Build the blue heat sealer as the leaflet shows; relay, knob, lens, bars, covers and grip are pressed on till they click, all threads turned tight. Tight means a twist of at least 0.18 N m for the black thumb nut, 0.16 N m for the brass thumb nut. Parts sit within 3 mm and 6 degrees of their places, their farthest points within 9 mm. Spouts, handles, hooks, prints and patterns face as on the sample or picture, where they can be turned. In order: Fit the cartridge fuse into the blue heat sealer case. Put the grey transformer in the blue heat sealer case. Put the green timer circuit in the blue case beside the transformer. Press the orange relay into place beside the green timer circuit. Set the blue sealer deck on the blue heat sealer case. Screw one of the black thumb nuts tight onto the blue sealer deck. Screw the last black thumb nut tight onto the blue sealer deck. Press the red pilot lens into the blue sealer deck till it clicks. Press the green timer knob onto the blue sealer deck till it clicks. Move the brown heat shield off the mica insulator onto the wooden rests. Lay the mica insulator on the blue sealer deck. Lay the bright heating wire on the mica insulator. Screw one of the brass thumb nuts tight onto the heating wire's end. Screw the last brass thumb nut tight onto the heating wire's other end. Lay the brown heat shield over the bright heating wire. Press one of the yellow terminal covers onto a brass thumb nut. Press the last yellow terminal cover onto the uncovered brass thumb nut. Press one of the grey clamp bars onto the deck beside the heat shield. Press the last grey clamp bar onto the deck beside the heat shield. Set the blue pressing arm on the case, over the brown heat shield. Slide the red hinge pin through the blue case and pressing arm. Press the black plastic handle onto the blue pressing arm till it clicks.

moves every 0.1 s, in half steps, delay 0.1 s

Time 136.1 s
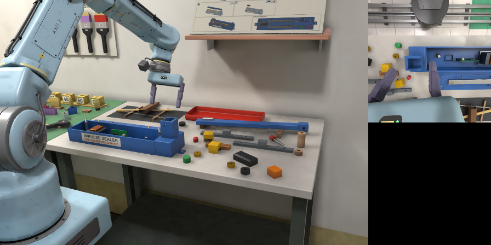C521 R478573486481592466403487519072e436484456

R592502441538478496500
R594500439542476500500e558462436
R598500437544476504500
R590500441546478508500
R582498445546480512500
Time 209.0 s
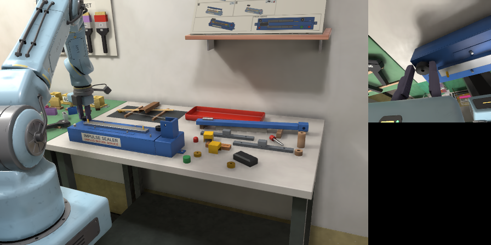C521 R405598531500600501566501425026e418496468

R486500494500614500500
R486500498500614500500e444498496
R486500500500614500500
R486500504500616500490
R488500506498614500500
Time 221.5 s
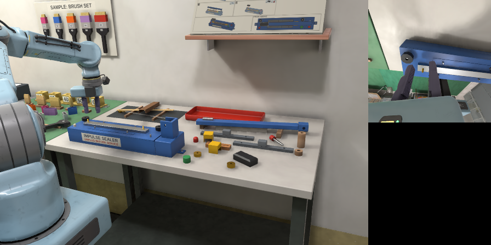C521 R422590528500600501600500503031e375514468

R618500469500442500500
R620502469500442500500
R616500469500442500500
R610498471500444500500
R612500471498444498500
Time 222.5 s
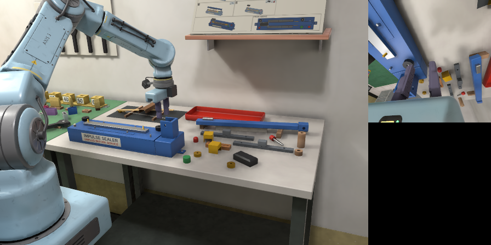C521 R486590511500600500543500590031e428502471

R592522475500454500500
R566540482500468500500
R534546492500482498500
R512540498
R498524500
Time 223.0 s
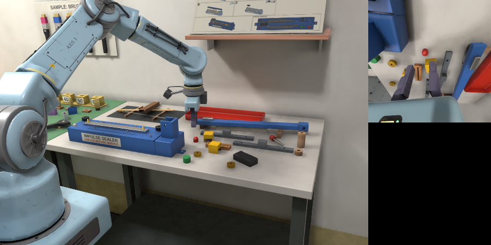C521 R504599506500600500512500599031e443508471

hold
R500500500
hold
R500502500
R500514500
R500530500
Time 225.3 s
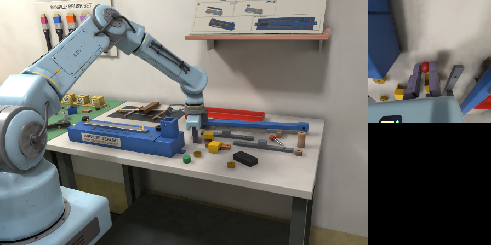C521 R504612505501600500512500599016e445514473

R500480500
R500462500
R500444500
R496422500e482460486
R488410502
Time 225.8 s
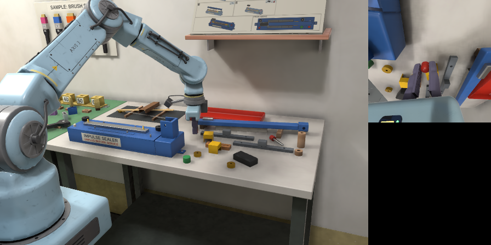C521 R503596505501600500512499599016e442507470

R466424506498498500500
R442450508498496500500
R412476515500494500500
R390492515500494500500
R378498517500494500500
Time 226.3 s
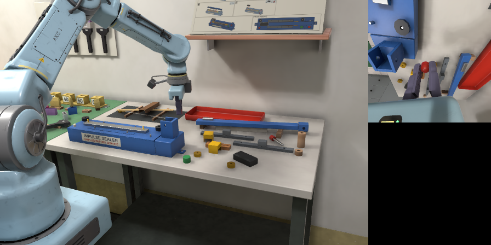C521 R481587508501600500508500600016e427495467

R378500517500494500500
R386500517500494502500e420488491
R390500517500492502500
R388500517500492500500
R380500517500494500500
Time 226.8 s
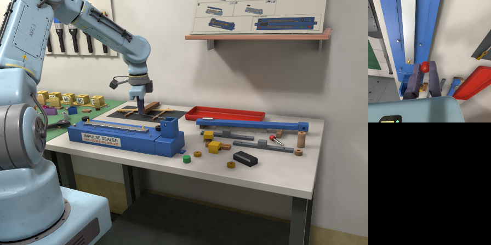C521 R450586513500600500501500600016e405491464

R378500517500494500500
R378502517500494500500
R384500517500494500500
R388500517498492500500
R388500517500492500500
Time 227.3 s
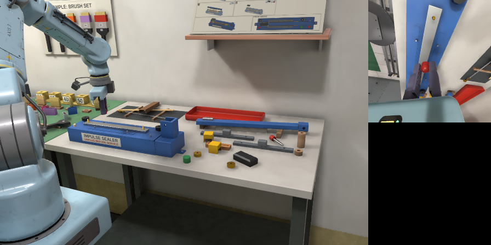C521 R420587518501600500496500600016e386491459

R386504517500494500500e436516484
R402516513500496500500e444524490
R426528510500496502500e460526498
R460532506
R484532504
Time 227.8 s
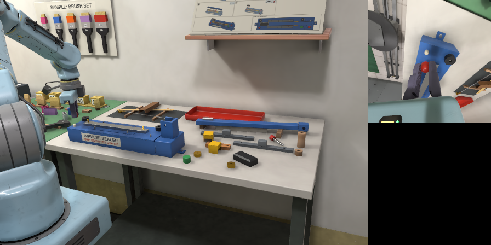C521 R397592521500600500492500600016e373497457

R496520502
hold
hold
hold
R500502500
R500506500
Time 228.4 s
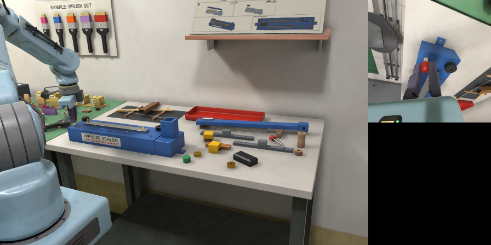C521 R397594522500600500492500600016e373499458

R500510500
R500510500
R500510500
R500512500
R500512500
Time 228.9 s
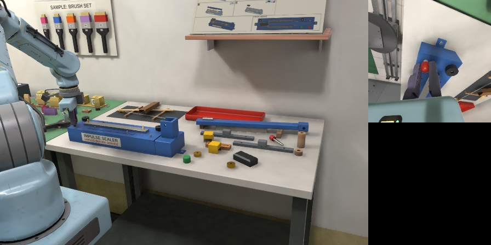C521 R397597522500600500492500600016e373500459

R500512500
R500512500500500498500
R500508500
hold
hold
R500512500
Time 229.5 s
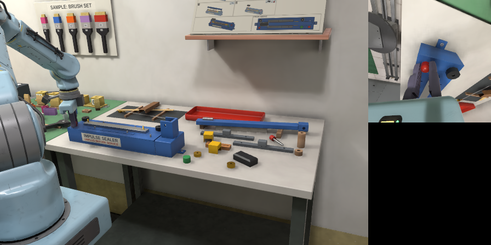C521 R397598522501600500492500600016e373501459

R500518500
hold
hold
R500522500
R500526500
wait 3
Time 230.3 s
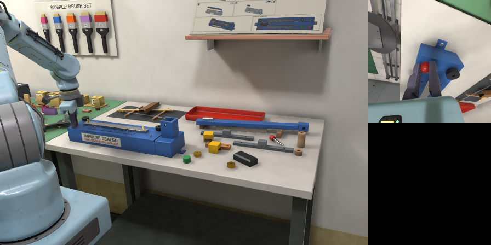C521 R397599522501600500492500600016e373502460

R500512498
R500504498
R500502500
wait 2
R500502500500500500510
R500502500500500500506
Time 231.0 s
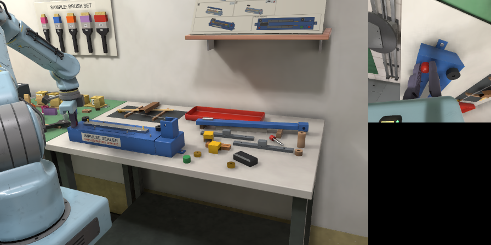C521 R397599522501600500492500600016e373501459

hold
hold
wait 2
R500494502
R500486502
R500476502
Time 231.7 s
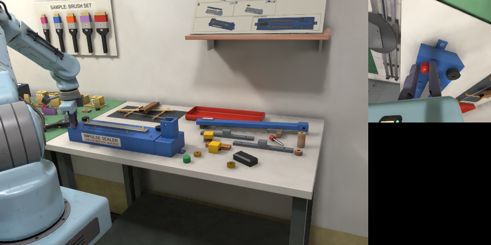C521 R397598522501600500492500600022e373501459

R500470498
R500476490
R502488482
R502502484500500502500
R502512488
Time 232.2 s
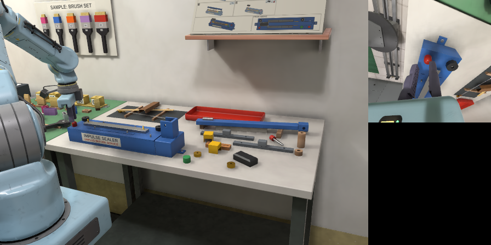C521 R397593519500600500492500600022e373496456

R500514494
R500512498
hold
hold
hold
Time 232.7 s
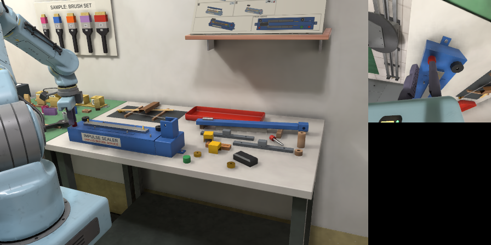C521 R397595518500600500492500600022e373497456

R500512500
R500518500
R500522500
R500528500
hold
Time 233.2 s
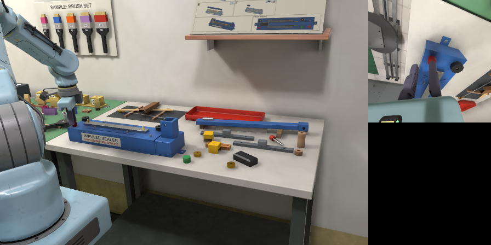C521 R398595518500600501492499600022e373497457

R500528498
hold
hold
hold
R500536498
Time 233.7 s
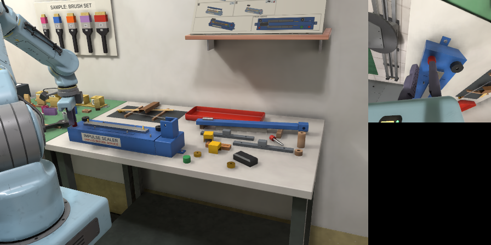C521 R398595518500600501492499600022e373497457

R500544498
R500546498
hold
hold
R500534498496500498512
R500522498
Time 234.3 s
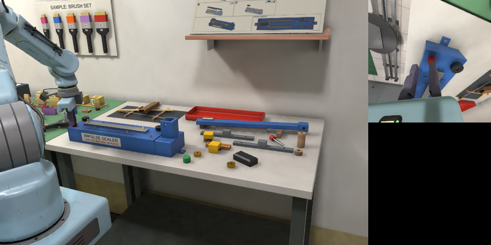C521 R397595518500600502492498600022e373497457

R500496498
R502466498
R514436494
R532428486
R562452472e528460482
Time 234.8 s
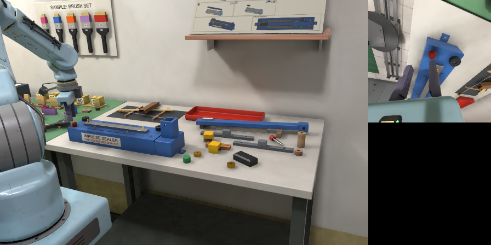C521 R400586517500600501492499600034e376490452

R588478457
R604492451500502500500
R612498447
R610500447
R610502447498502500500
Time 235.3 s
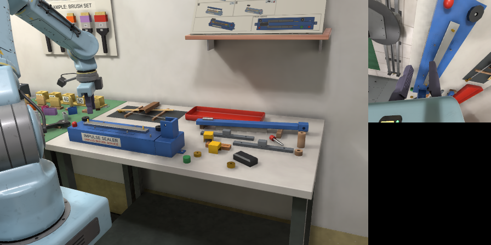C521 R425581505500600500493500600034e390480450

R618500445
R618500443500502500500e568486504
R618500443
R612502447500502498500
R612502447
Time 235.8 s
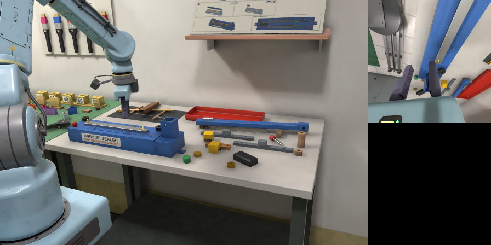C521 R459581488500600500494500600034e410477451

R612500447
R612500447500502500500
R606502449
R598512453
R586528459500502500500e564526514
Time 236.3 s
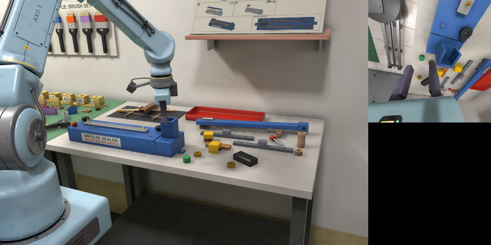C521 R486581474500600500495500600034e432477450

R556560474e554540528
R528584488e548548534
R508576496e534540528
R502556498e522530520
R498528500500500498500e508514510
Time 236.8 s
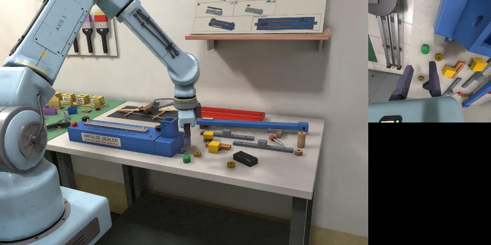C521 R497599469500600500496500600034e444488457

Re502504502
hold
hold
R498516504
R494534506
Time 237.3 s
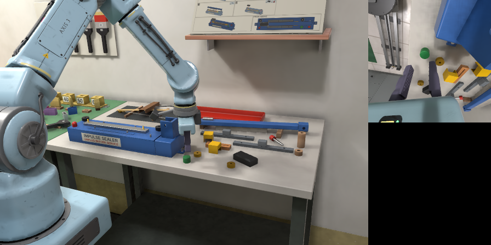C521 R497601469501600500496500600034e444489458

R496544504
R496542500
R500532498
R500522496
R500510498
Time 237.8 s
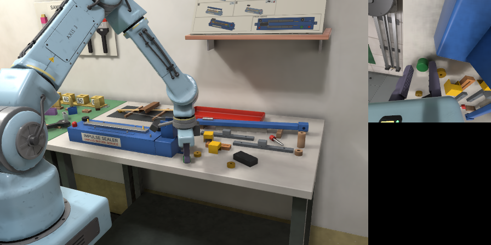C521 R496611470501600500496500600034e448495461

hold
R500500500
hold
R500500500500500500480
R500500500
hold
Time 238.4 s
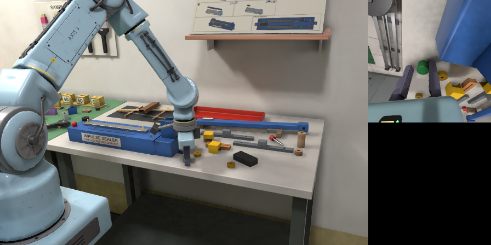C521 R496612470501600500496500600028e448495461

hold
hold
hold
R500500500500500500490
hold
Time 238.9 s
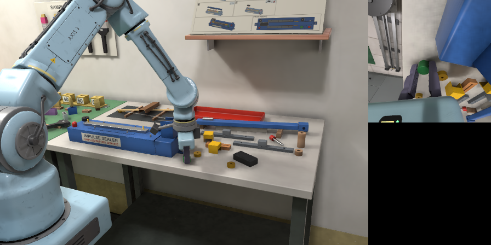C521 R496611470501600500496500600022e448495461

hold
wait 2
R500492500
R500480500
R500462500
R500444500
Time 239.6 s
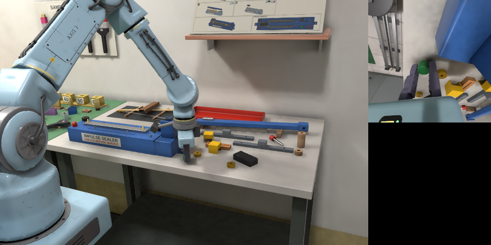C521 R496608470501600500496500600022e446492459

R500420500
R498400500
R494398504
R488408510
R466430524498498500500e448470480
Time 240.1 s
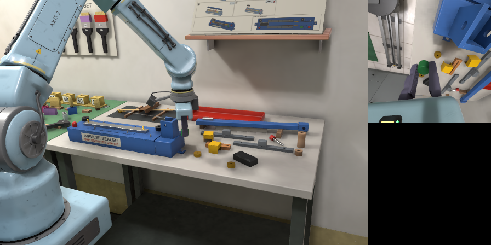C521 R495584470501600500496500600022e436478450

R442456540e440482494
R422480555500496500500e438492502
R416498559
R418514557500496500500
R426530552500496500500
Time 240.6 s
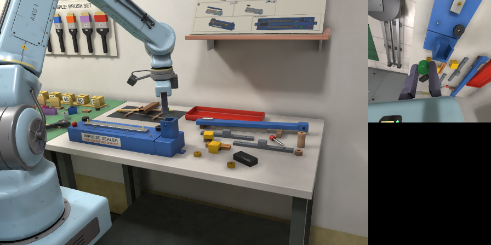C521 R477577483501600500494500600022e419477451

R452554534
R476572516500498500500
R492568506
R498550500
R500526498
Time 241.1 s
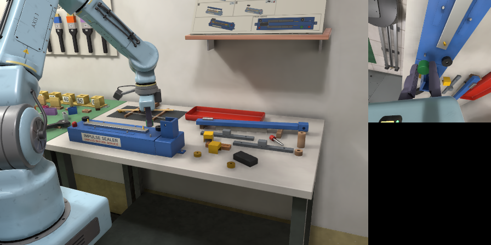C521 R468592489501600499492501600022e418485459

hold
R500500500
hold
hold
R500504500
R500510500
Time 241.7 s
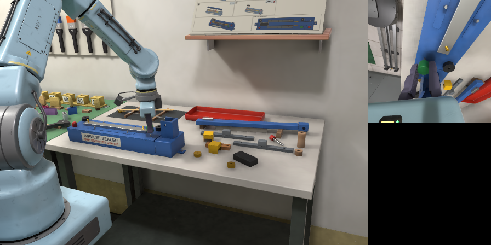C521 R468594489501600500491500600022e419485460

R500512498
R500512498
R500512500
R500512502
R500510500
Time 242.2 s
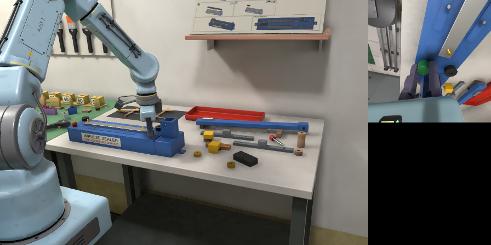C521 R468598489501600500491500600022e420487461

R500510500
R500508500
R500506500
hold
hold
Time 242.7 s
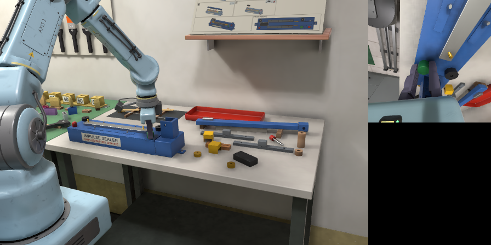C521 R468599489501600500491500600022e420488462

R500502500
hold
hold
R500502500500500500510
R500502500500500500506
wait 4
R500496500500500500512
R500492502
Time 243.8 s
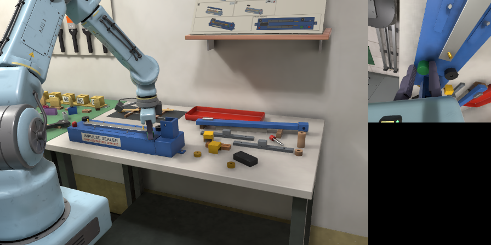C521 R468599489501600500491500600028e420487461

R500478502
R500468506
R498464512500496500500
R494468524502490500500e486490492
R486480556506478498500e488504502
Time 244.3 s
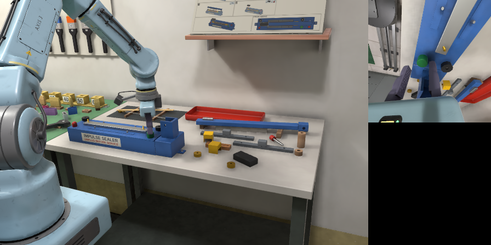C521 R467591492501600501488499599040e418484459

R481492590510464496500e494516514
R477504610512454496500e498528524
R473508620514450494500
R471510628514448490500
R471510634516446488500
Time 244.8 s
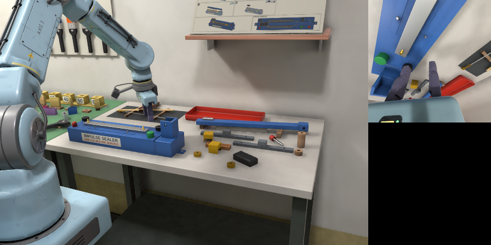C521 R461591522504599512448492585040e417493465

R471512634514446488500
R473510626514450488500
R473508624514450486500
R473508622514452484500
R477510612512456486500
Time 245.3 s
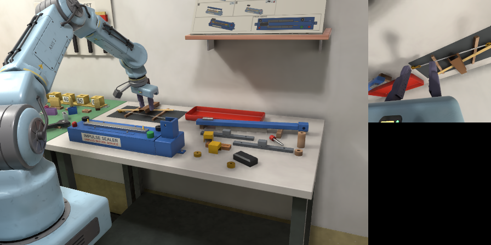C521 R454593554507596525416492553040e419511476

R481508596510462486500
R485506582508468488500
R486506564506476490500
R492504542506484494500
hold
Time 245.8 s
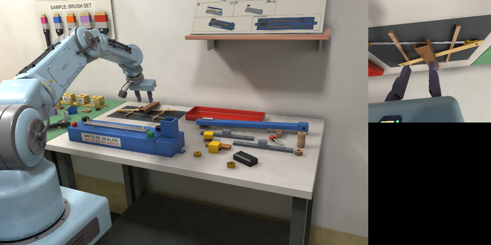C521 R450595577509594534403500525040e424532483

hold
hold
R498516506
R498532510
R500544510
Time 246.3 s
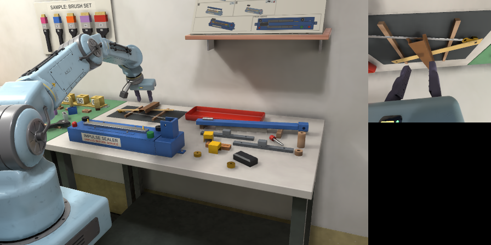C521 R449597579509593535403500524040e425536483

R502542506
R504532504
R504520504
R504510502
hold
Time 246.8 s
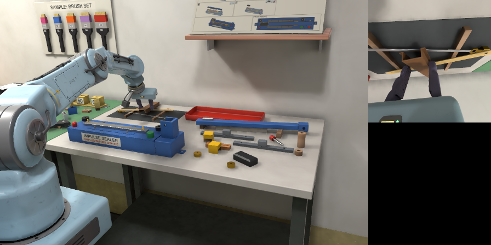C521 R450605580509593535403500524040e427544484

hold
hold
hold
hold
R500500500500500500486
hold
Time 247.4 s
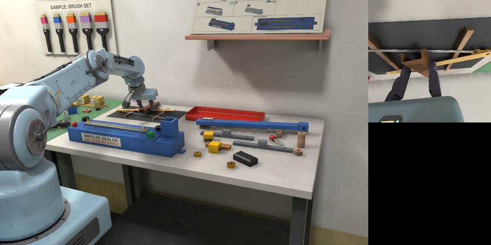C521 R450606580509593535403500524040e427544484

hold
hold
R500500500500500500495
hold
hold
